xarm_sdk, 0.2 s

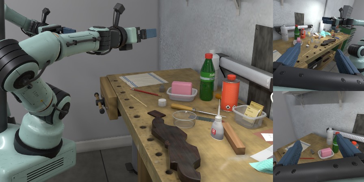R 240 -330 311, 100 -4 -7, -3 -99 14, 94. L 304 98 268, -7 -100 -7, -100 7 -3, 94. Camera -682 -880 485, 80 50 -34, 52 -85 -2
right.set_servo_cartesian([239.9, -330.4, 311.0, 118.1, -81.0, 59.8])
right.set_gripper_position(850)
left.set_servo_cartesian([304.5, 97.9, 267.5, -155.0, -85.6, -118.9])
left.set_gripper_position(850)

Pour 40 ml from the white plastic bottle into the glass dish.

right.set_servo_cartesian([305.4, -331.4, 307.2, 127.7, -81.1, 46.2])
left.set_servo_cartesian([304.7, 98.3, 267.5, -154.9, -85.6, -119.0])
